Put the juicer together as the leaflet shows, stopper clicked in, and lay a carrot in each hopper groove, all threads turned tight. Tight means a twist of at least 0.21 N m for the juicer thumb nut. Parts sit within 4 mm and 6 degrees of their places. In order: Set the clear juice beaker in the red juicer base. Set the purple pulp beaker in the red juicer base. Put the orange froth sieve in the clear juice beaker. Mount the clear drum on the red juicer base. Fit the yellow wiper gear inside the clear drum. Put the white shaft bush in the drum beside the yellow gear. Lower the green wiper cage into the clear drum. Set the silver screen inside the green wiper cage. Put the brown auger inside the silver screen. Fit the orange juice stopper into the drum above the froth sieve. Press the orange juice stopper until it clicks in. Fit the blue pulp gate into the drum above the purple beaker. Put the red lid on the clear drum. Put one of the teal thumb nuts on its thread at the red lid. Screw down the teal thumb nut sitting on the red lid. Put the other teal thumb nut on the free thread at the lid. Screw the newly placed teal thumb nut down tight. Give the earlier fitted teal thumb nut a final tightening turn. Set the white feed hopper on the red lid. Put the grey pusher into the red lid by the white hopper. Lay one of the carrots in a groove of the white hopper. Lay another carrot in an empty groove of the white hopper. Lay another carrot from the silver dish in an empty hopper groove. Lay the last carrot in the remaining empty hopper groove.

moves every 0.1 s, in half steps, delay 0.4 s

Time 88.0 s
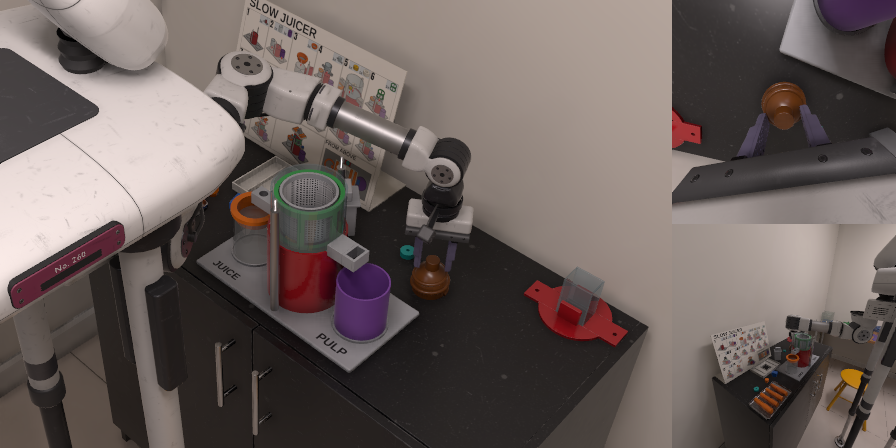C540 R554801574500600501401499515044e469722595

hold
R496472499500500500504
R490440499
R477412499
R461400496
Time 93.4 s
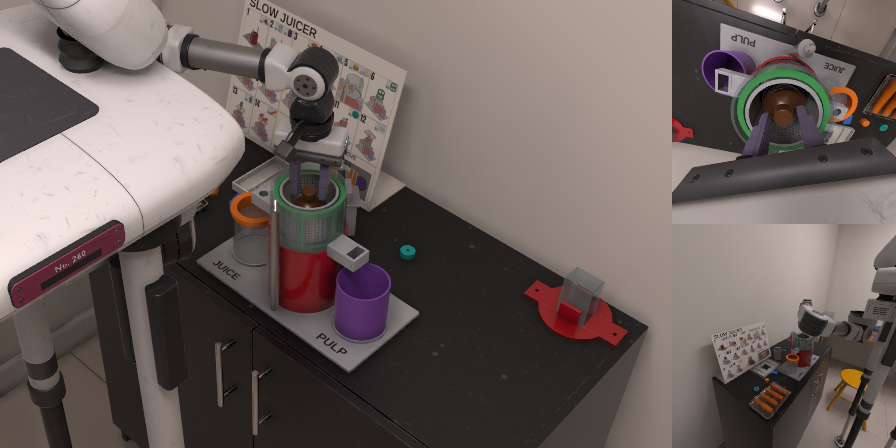C540 R498758569500600500403500523036e410706589

R437518586499512502500e428508464
R436536587502512501500e435514465
R439554580502512501500e443538475
R445566574500510500500e453552481
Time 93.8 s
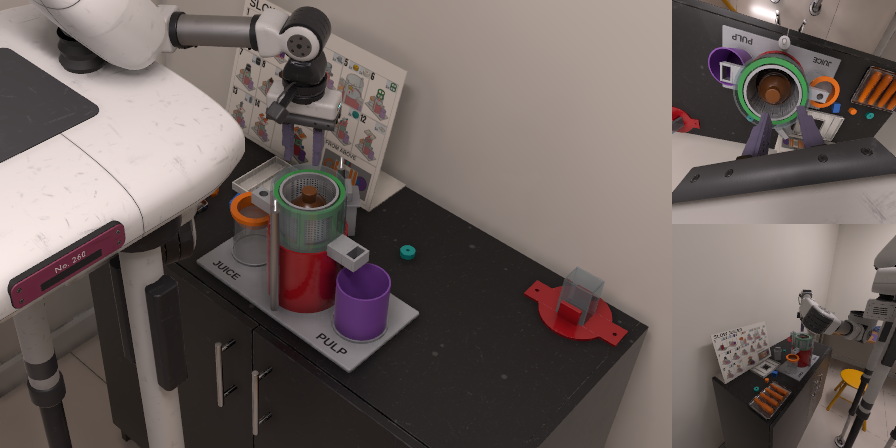C540 R493743575500600500403500526036e407701587

R449576569500510500500
R451578566502510501500
R452580565502510501500
R452580565503508500500
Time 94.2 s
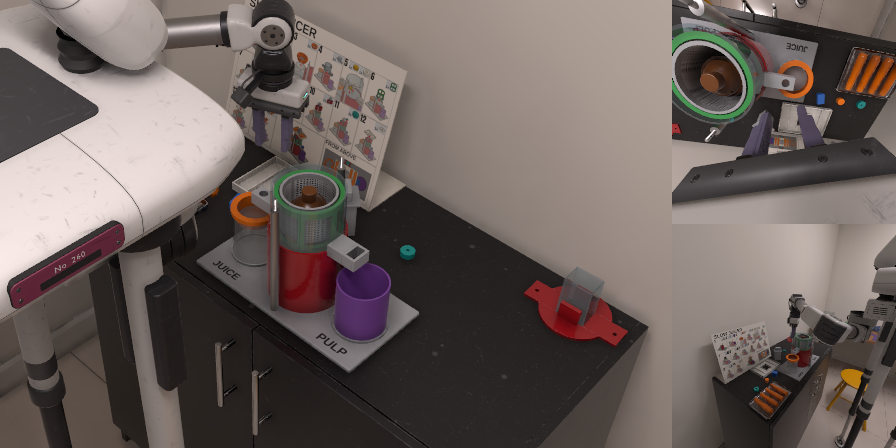C540 R481750591499600500406500533036e393707580

R451582563501508498500
R451580563500510500500
R454580563500510500500
R454580563502508501500
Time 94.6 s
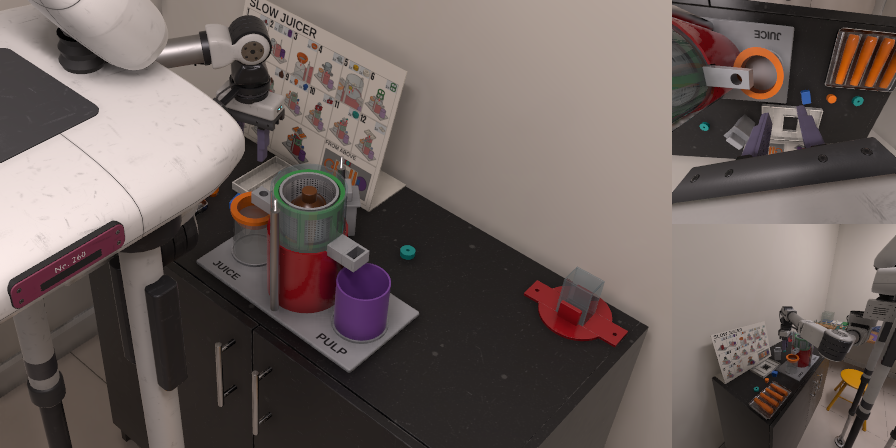C540 R471767605499600500408499540036e386718577

R454580563502508501500
R455574562502508501500
R463562550501508498500
R473546538501506498500
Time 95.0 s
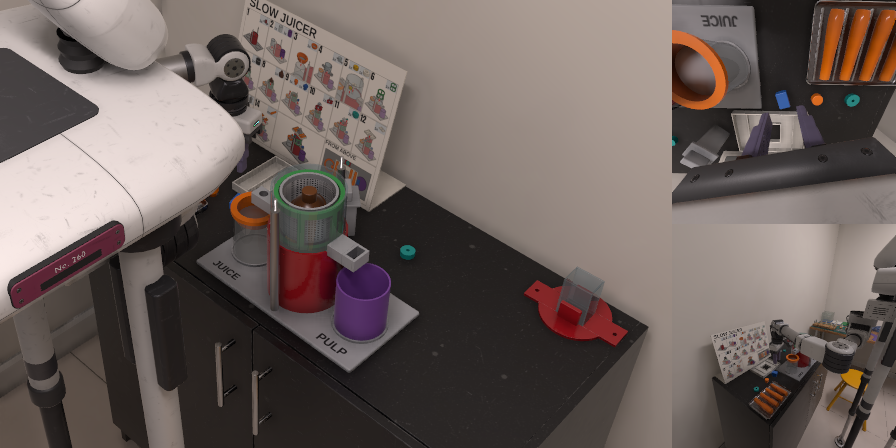C540 R459786620500600499412500547036e382727574

R486524520
R496506507
R500500500
hold
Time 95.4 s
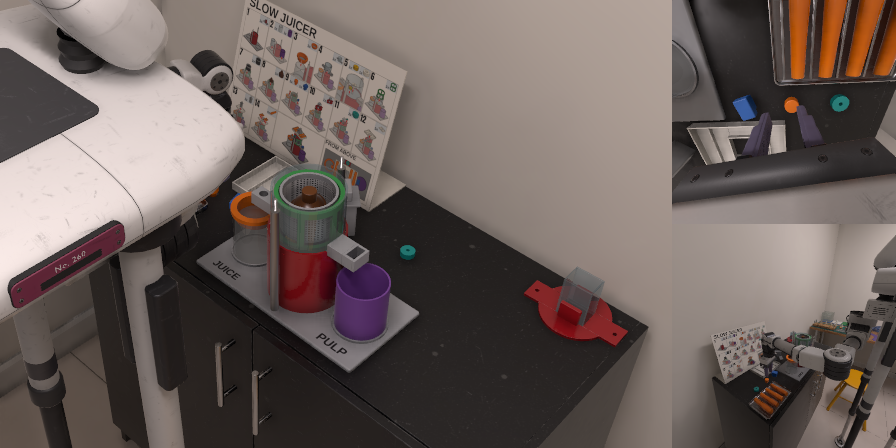C540 R450801631500600499415500552036e382734573

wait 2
R500518500
R500536500
R500542500
R500534500
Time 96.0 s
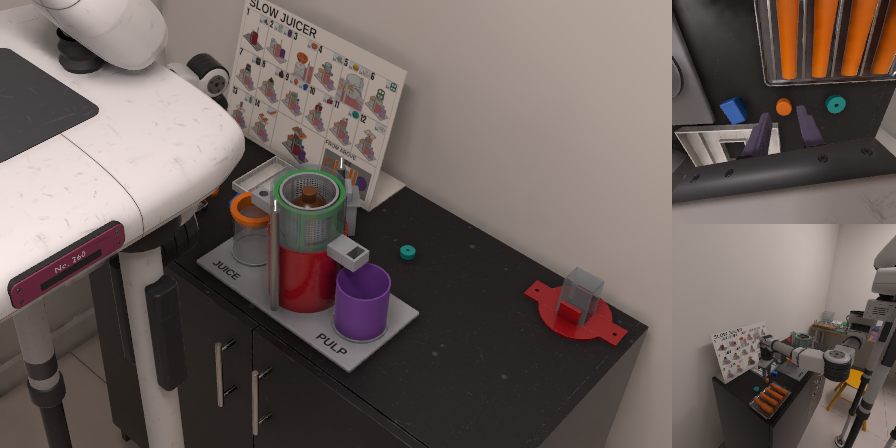C540 R449803633500600500415500552036e382735573

R500522500
hold
hold
R500498500500500500481
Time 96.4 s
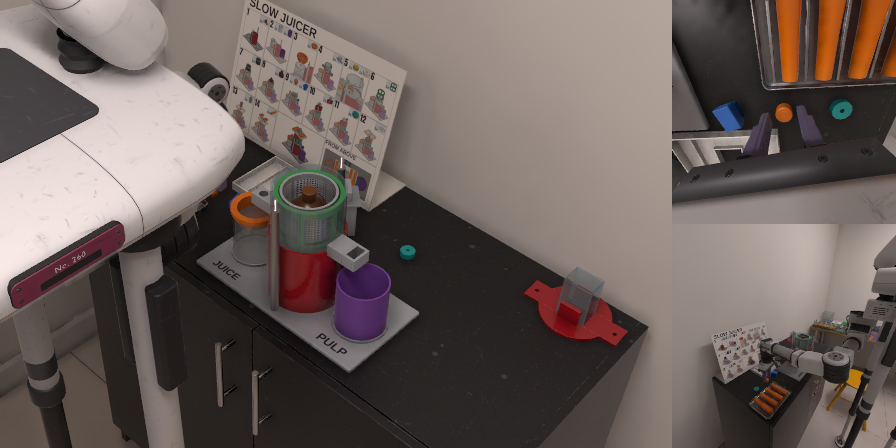C540 R449809633500600500415500552036e382738573

hold
R500500500
hold
hold
hold
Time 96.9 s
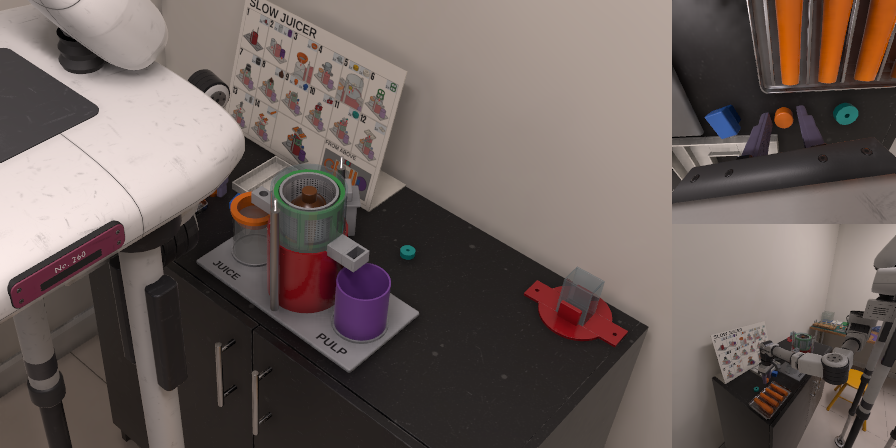C540 R449811633500600500415500552036e383739573

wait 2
R502474494
R508448488e494482498
R519430469500504500500
R531428448500506500500
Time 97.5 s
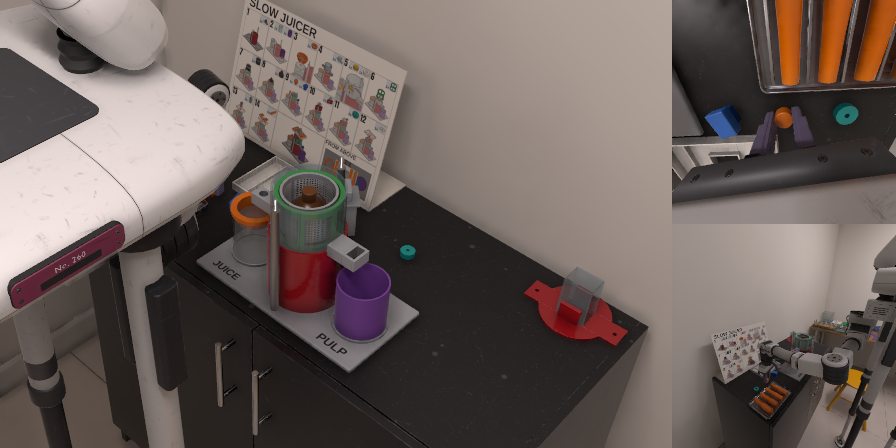C540 R449811633500600500415500552022e383739573

R539428436499506502500
R542428433499506502500
R542428433500506500500
R542430433498506499500
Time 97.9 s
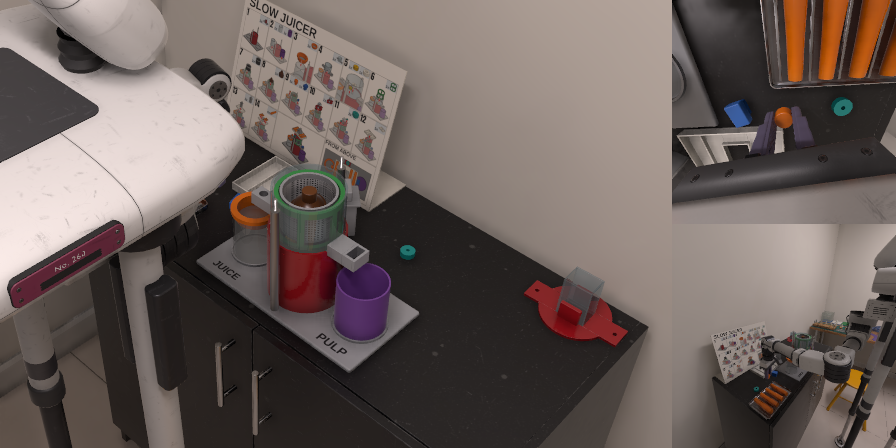C540 R451802630500600500415500553022e381736573

R540430432498506499500
R542430433498508499500
R542430433499508502500
R543432431499506502500e524466518
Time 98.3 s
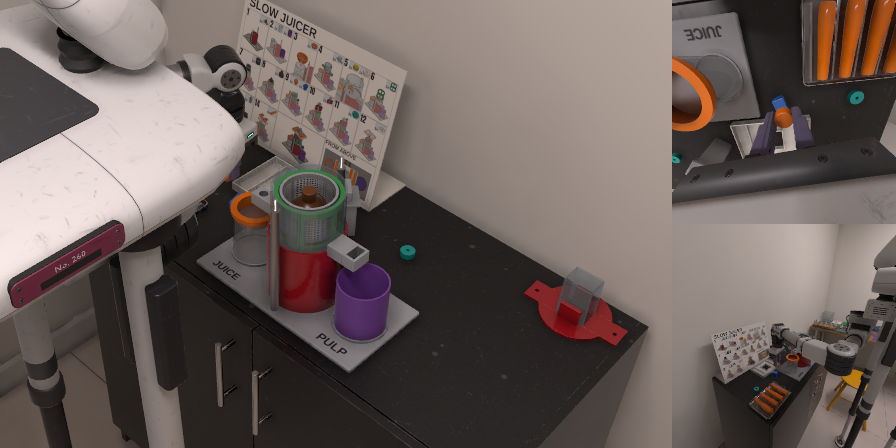C540 R458789618499600501418499557022e381728573

R544446427500506500500e526478519
R544466427498508499500e526482519
R534498445
R522524469
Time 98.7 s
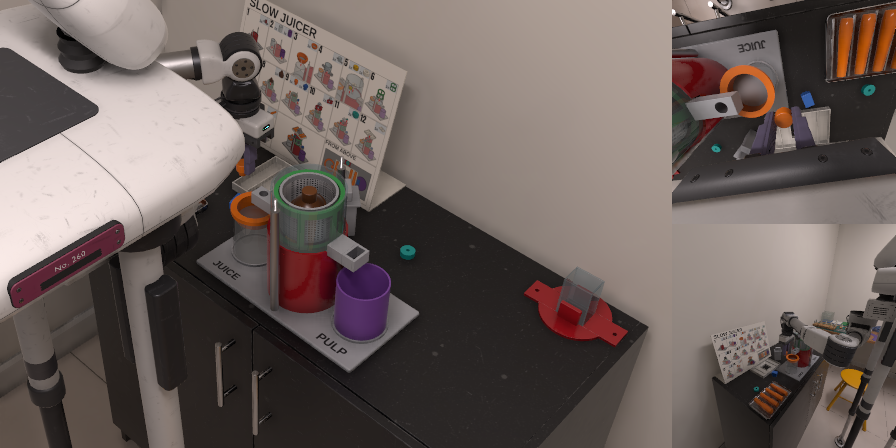C540 R468772602499600501421499561022e383720574

R508524488
R503510497
hold
R500500500500502500500
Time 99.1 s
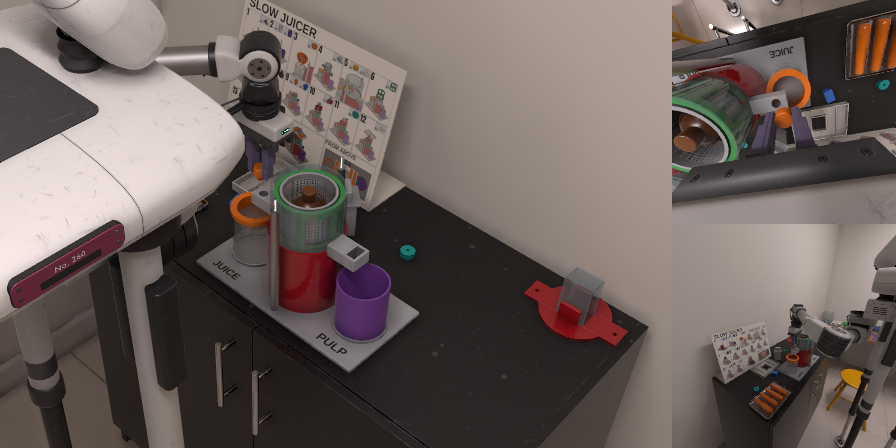C540 R476764589499600501424499564022e388716578

hold
hold
R500506500
R500514500
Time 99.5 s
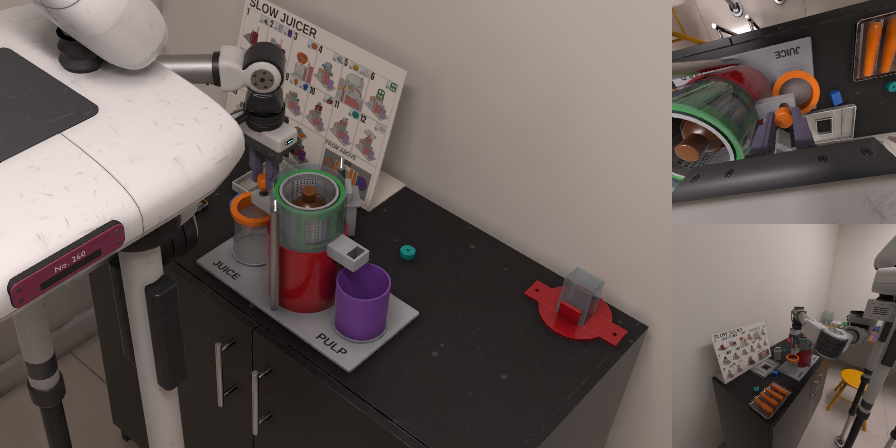C540 R478768586499600500424500564022e389717579

R500518500
R500518500
R500516500
R500514500
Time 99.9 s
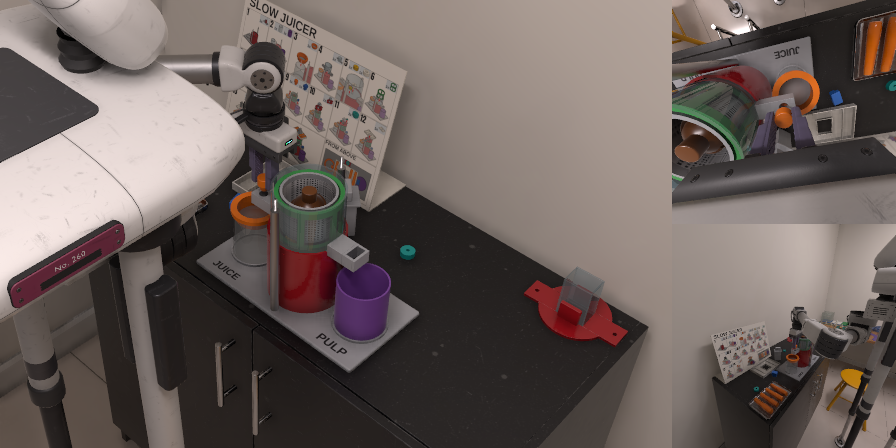C540 R478768587499600500424500565022e389717579

R500510500
hold
hold
R500500500500500500510
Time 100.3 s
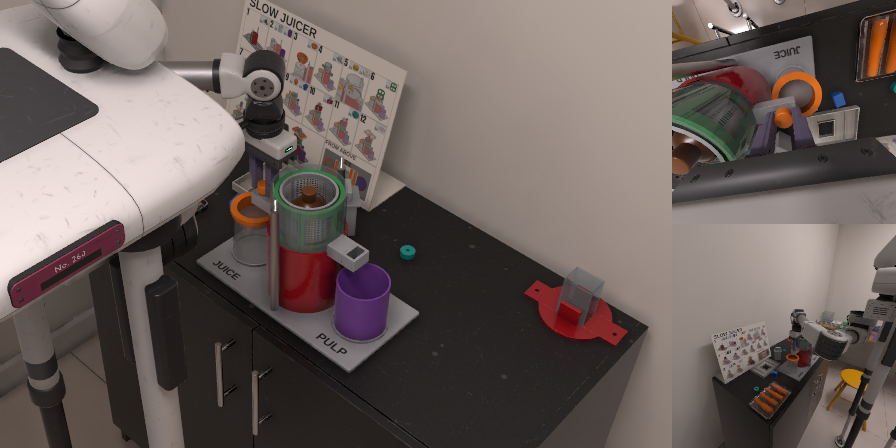C540 R478772587499600500424500565022e388719579

R500500500500500500507
hold
hold
hold
hold
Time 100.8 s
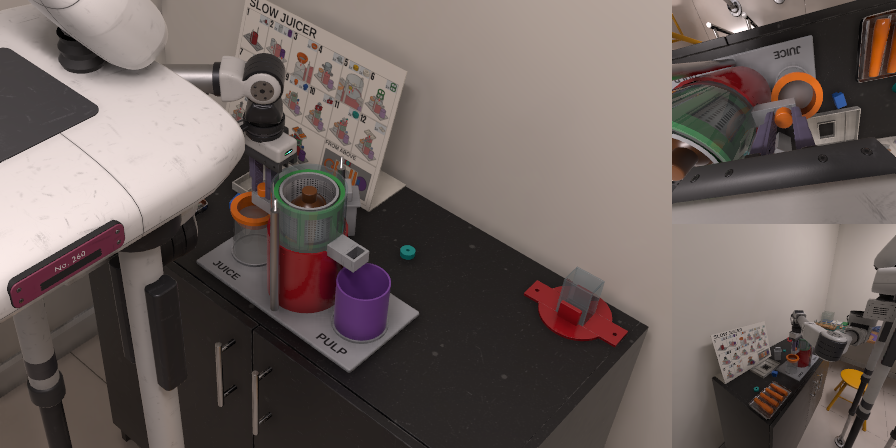C540 R478773587499600500424500565022e388720579

R500486500
R500474500
R500470500
R501476498500500500494
R511488491500502500500
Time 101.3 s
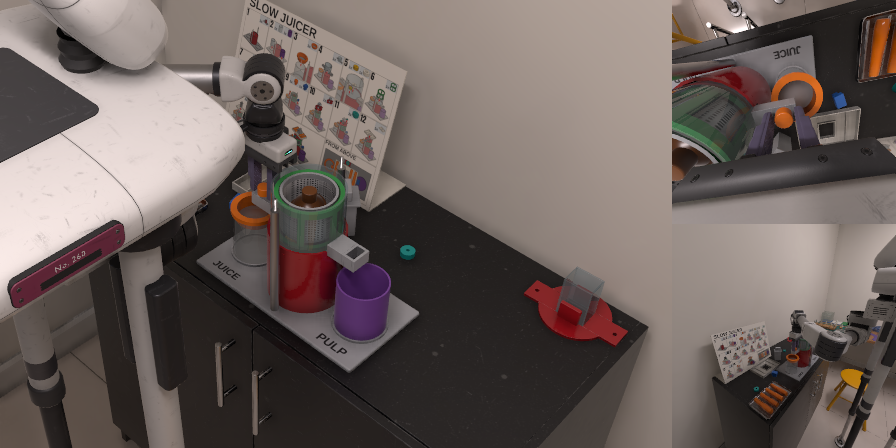C540 R478773587499600500424500565029e388720579

R520500483
R519512484500502500500
R511518491
R505522497
